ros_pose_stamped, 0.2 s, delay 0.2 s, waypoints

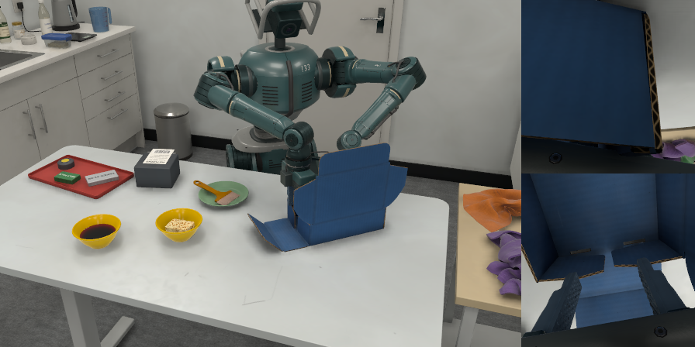R 580 -118 83, 1 0 -100, 99 14 1, 60. L 569 110 25, 60 12 -79, -10 99 8, 15. Base. Camera 1720 -516 811, -86 22 -46, 26 97 -2
right_pose: {position: {x: 0.5797, y: -0.1182, z: 0.0826}, orientation: {x: 0.656, y: 0.755, z: 0.003, w: 0.005}}
right_gripper: {position: 0.0604}
left_pose: {position: {x: 0.5692, y: 0.1103, z: 0.0247}, orientation: {x: -0.036, y: 0.945, z: 0.054, w: 0.320}}
left_gripper: {position: 0.0150}
base: {forward: 0.0000, left: 0.0000, turn_left: 0.000}

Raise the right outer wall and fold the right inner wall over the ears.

right_pose: {position: {x: 0.5737, y: -0.1465, z: 0.1103}, orientation: {x: 0.537, y: 0.842, z: 0.045, w: 0.018}}
right_gripper: {position: 0.0024}
left_pose: {position: {x: 0.5707, y: 0.1121, z: 0.0058}, orientation: {x: -0.034, y: 0.942, z: 0.061, w: 0.328}}
left_gripper: {position: 0.0126}
base: {forward: 0.0004, left: -0.0004, turn_left: 0.000}
